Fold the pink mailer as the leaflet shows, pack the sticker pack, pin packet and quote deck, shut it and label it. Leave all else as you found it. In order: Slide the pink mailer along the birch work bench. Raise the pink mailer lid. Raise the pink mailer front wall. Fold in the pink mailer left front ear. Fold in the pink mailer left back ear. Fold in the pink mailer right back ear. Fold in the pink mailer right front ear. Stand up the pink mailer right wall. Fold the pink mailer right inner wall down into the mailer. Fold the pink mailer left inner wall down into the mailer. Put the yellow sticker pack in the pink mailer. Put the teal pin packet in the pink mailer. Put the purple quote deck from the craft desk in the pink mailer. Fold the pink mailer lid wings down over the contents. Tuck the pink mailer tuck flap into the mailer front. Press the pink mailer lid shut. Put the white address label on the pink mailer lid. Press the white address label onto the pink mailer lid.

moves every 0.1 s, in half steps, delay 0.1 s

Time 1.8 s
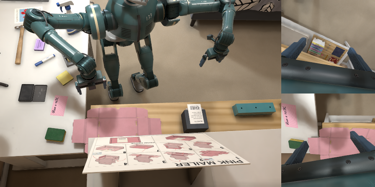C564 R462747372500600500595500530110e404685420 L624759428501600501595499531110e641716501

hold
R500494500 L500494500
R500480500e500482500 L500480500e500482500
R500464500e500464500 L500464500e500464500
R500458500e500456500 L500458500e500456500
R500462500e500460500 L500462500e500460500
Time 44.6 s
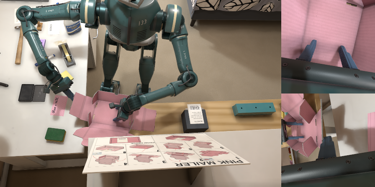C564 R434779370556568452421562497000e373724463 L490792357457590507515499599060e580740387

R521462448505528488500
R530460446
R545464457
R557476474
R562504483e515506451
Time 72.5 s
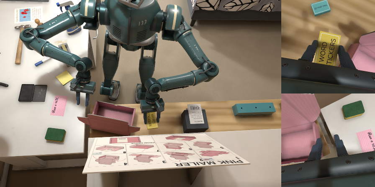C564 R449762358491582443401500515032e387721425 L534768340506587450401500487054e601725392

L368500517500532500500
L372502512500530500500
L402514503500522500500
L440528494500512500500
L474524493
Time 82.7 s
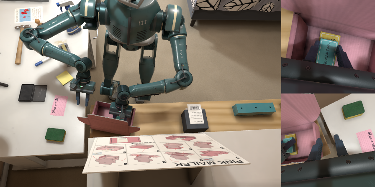C564 R448762358492582443401500514032e387721425 L495789341492589455402500517044e572734384

R401502548506470500500
R390504554507466501540 L500492500
R385510560507464501540 L502468504
R384518561507462501540 L502438510
R385526560507464501540 L506414517
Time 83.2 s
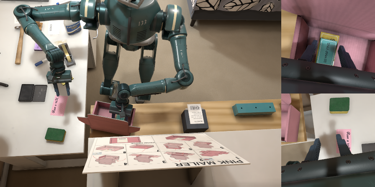C564 R419764373508585449401499484046e373718459 L495784342492589455402500517056e573732384

R388536560506466503537 L519410526
R391544563506466503500 L551434545507502498500
R395546561506466503500e507494561 L582464562513502498500
R414540549506472503500 L602486569513504498500e602490531
R436528537504478501500 L608498572513504498500e605494542
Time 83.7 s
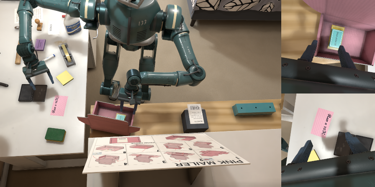C564 R389775390522588458411500454088e373714486 L509766353492591460402500519056e585724385

R466516523 L609502573514504497500e604494552
R490506507501496501500 L609502573514504497500
R500502500 L608502572514502497500
L603502571514502497500
L586500560511504497500
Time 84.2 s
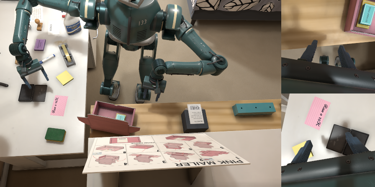C564 R383778393524589461415501447088e374714488 L539766372493595470403500522056e614722400

L567500545510502498500
L536502523
L512502508
hold
hold
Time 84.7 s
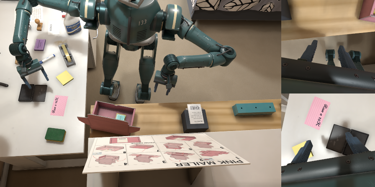C564 R383778393524589461415500447088e374714488 L551765380494597475403500524056e626720414

R500498500
R500490500 L499490499e501488499
R500474500e500480503 L499474499e500472500
R500458500e500462500 L500460500e500460500
R500452500e500452500 L500452500e501454501
R500452500e500454500 L500452500e501454501
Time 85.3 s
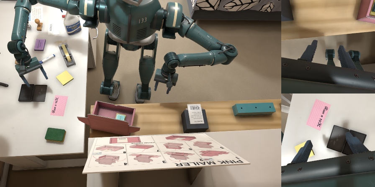C564 R383772393524589461415500447088e374709488 L551760380494597475403500524056e626715414

R500458500e500456500 L500458500e501456501
R500470500e500462500 L500470500e501464501
R500488500 L500488500
hold
L500500500
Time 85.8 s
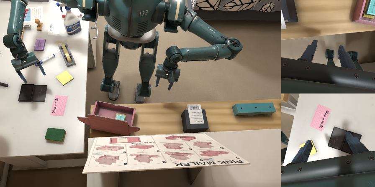C564 R383763393524589461415500447088e374699488 L551750380494597475403500524056e626705414

hold
hold
hold
B500500493
B500500480
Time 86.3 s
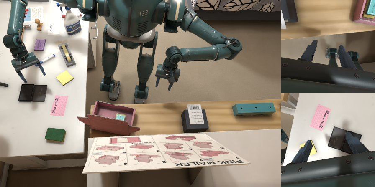C564 R383763394524589461415500448088e374699488 L551751380494597475403500524056e626705414

B500500465
B500500452
B499500442
B499500435
B500501430
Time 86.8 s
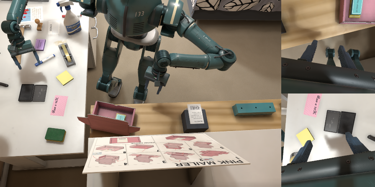C564 R371763416517589458407500463088e377699508 L533751374490597477408500540056e616705397

B500501429
B500500430
B500500435
B500500443
B500500454
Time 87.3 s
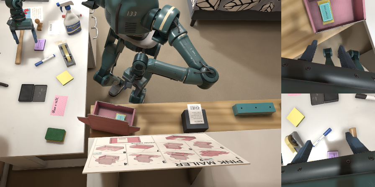C564 R359763454506589455401500488088e390699541 L506750371484597480422500562056e591705372

B500500466
B499500480
hold
hold
hold
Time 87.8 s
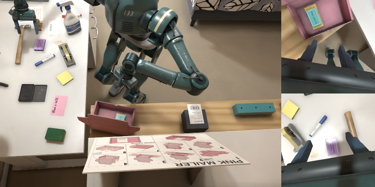C564 R358763468502589454400500497088e398699554 L497750372483597482428500569056e579705363

hold
hold
R501528517
R501560534500502500500
R503582547
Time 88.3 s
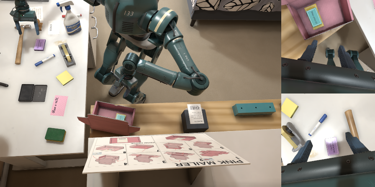C564 R358767470502589455400500497088e398699555 L497751372482597482428500569056e579705363

R504590552
R503578547500502500500
R503558535
R502530518
R500510506501500501500
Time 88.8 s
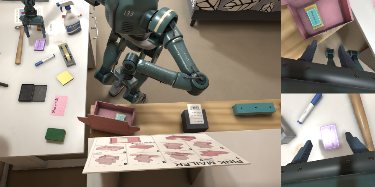C564 R359787481501589454400501499088e399698556 L497750372483597482428500569056e579705363

hold
hold
hold
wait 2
R500498497
hold
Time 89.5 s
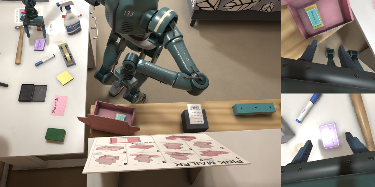C564 R359787481500589455400500499088e399698556 L497750372483597482428500569056e579705363

hold
hold
R500526489500500500492
R499550477
R498554476
R499550480
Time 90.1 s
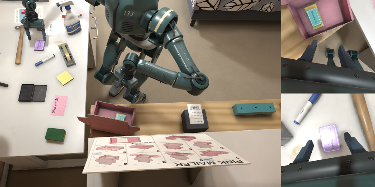C564 R359793478501589455400500499080e396700552 L497750372483597482428500569056e579705363

R501544484
R500538489
R500522494
hold
R500500500
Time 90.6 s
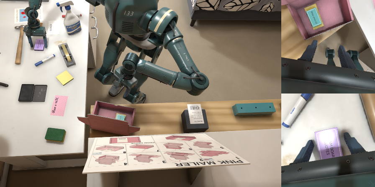C564 R359804474501589455400500499080e390704545 L497751372483597482428500569056e579705363

R500500500500500500473
hold
hold
hold
hold
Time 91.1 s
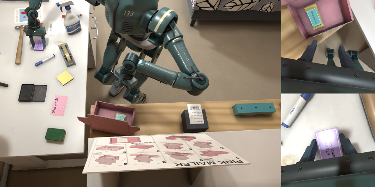C564 R359804474501589455400500499058e390704545 L497750372483597482428500569056e579705363

hold
R500500500500500500494
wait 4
R499470501
R500438503
R500422503
R500418500e530488541
R500416497e528494534
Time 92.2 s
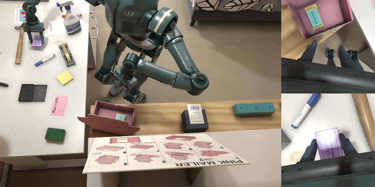C564 R359792475500589455400500499057e394700550 L497750372483597482428500569056e579705363

R500414492
R500416489
R500418489
R500426489
R501442490
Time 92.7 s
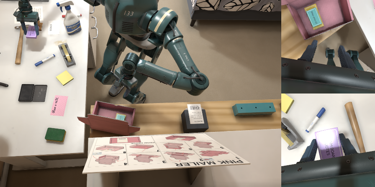C564 R359769473500589455400500499057e400699557 L497751372483597482428500569056e579705363

R500468494
hold
R500500500
hold
hold
hold
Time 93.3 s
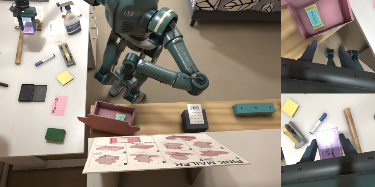C564 R359761472501589455400500499057e401698557 L497750372483597482428500569056e579705363

B500500504
B502500515
B503501530
B505502544
B506502556
B507502564
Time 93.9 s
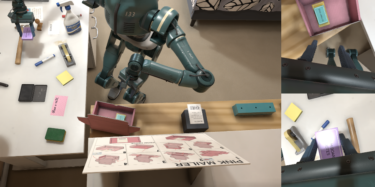C564 R359761458504589455400500490057e394698547 L505750370484597480422500563056e588705369

B507502569
B507502569
B507502566
B506502559
B505502549
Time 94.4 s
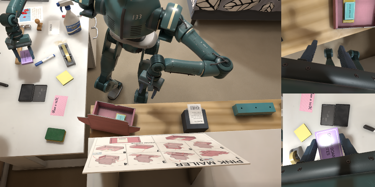C564 R368761417516589458406500465057e379698512 L532750369490597477409500541056e612705389

B504501535
B502501520
hold
hold
hold
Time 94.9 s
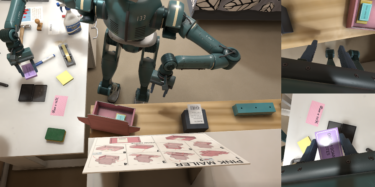C564 R376761399520589460411500455057e376698495 L544751371492597476405500530056e621705400

hold
hold
R532500477500506500500 L487504467491518516495
R565500453500512500500 L474510430480536533500
R589500438500516500500 L471512408473546544500
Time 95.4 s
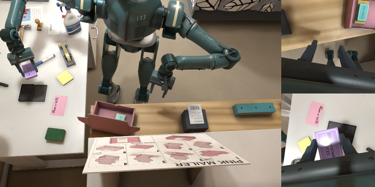C564 R378761398520589459410500457057e375698494 L542751368486596474407496535055e622706401

R599498431500520500500 L466508401469552548500
R592500435500518500500 L469506406471548544500
R581500444500516500500 L475504418472542539500
R577500449499516499500 L478502423473538538500
R577500452499516499500 L480502424473536535500
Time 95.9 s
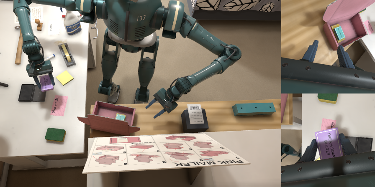C564 R403761381513589457404500471057e371702475 L534754344439573470437478574051e626711408

R577502454500516500500 L479504426474536534500e462566470
R576502459500514500500e511510412 L479504429476538532500e446582464
R573502462500514500500 L483504436477536531500e435576459
R574502464500514500500 L485500437477534531500
R572504469500512500500 L486502441479532529500
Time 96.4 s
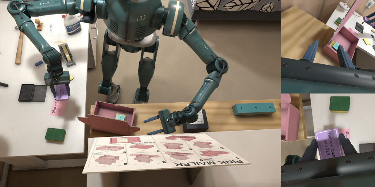C564 R424761368506589455401499485057e373706451 L528755325411543484474481595051e614728399

R568504470499512499500 L488502451481526523500
R567504475499512499500 L493502461485520519500
R568504476500512500500 L496502463488518516500
R580506473500514500500e552508417 L496502472491514510500
R602508466500518500500 L498500487496506504500
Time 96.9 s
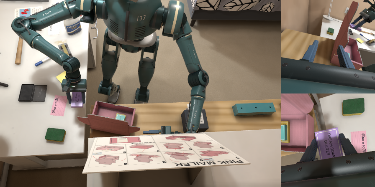C564 R443763360501589454400500497057e382710429 L525756313402520503502493600051e590734385

R616508463500520500500
R620508464500520500500
R599518466499516499500
R562530471499510499500
R529528480
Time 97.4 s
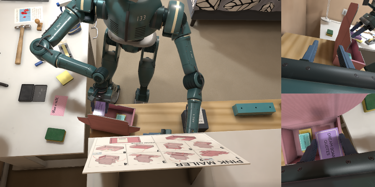C564 R472766350493589455401500515057e407715404 L525756312402518506505495600051e586732382

R508514491
R501504499500500500500
hold
hold
hold
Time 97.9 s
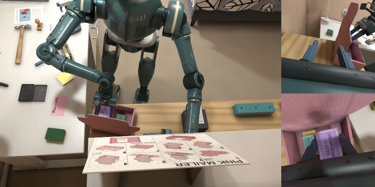C564 R476770347492589455401500517057e412717402 L525756312402518505505495600051e586732382

hold
R499498501
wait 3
R498528496
R498554490
R500564489e509524502
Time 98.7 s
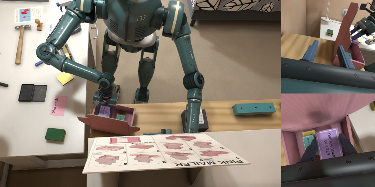C564 R476772347492589455401500517057e411718402 L525756312402518505505495600051e586732382

R501560490e509522502
R500550494e509520502
R500536497
R500528500
R501524501
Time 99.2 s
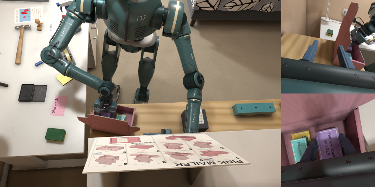C564 R476787345492589455401500517057e414724403 L525756312402518505505495600051e586732382

R500514500
hold
hold
hold
R500498500500500500511
hold
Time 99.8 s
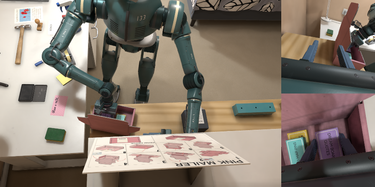C564 R476790345492589455401500517057e415726403 L525756312402518505505495600051e586732382

R500498500
R499494501
R499466501
R500436503
R502414510
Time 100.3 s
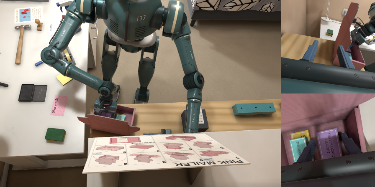C564 R476785345492589455401500517068e414725403 L525756312402518505505495600051e586732382

R499406516500498500472
R489410512496480496500
R478418507493460490500
R469432501490440488500
R463440499485426486500e408468573
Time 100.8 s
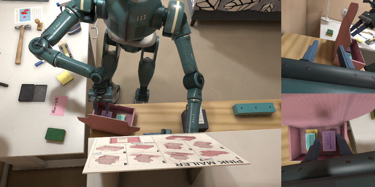C564 R473761348507587451400505495040e404714406 L525756312402518505505495600051e586732382

R462448500485426484500e418472577
R465452500487432485500e439476566
R465454500485434486500
R465454500487436488500
R465456503487436488500e485514525
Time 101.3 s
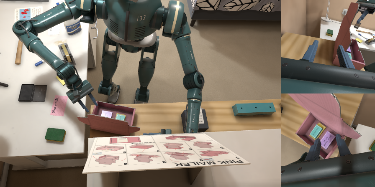C564 R462747348549577458426512434040e384707424 L525756312402518505505495600051e586732382

R465456503485432486500e500538508
R465458500484426485500e515538487
R474470476487438488500
R485486448491458492500
R500506438496478496500
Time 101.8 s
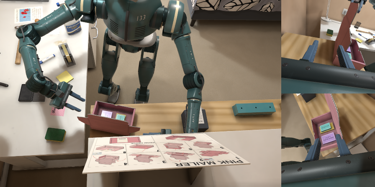C564 R453736345575565487477507403040e386714423 L525756312402518505505495600051e586732382

R509518440 L500500500
R508516461
hold
hold
hold
